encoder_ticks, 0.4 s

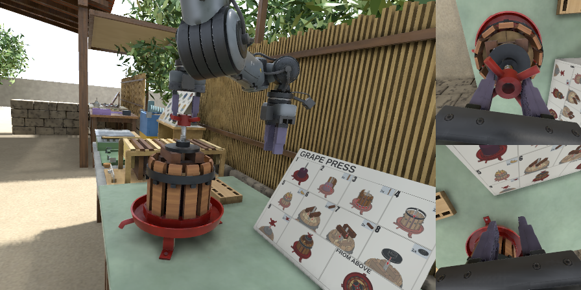R joints 12 5 -41 88 71 -103 158, 420 -110 279, 0 0 -100, -14 -99 0, 34. L joints 80 2 -122 122 -67 -25 102, 205 26 339, 0 0 -100, 96 -27 0, 44. Torso joints 705. Base. Camera -52 -630 396, 49 86 -18, 87 -48 9
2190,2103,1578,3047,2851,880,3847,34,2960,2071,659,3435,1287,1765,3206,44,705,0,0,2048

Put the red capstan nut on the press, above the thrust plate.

2190,2102,1578,3047,2851,881,3847,34,2947,2071,648,3419,1298,1754,3189,32,705,0,0,2048
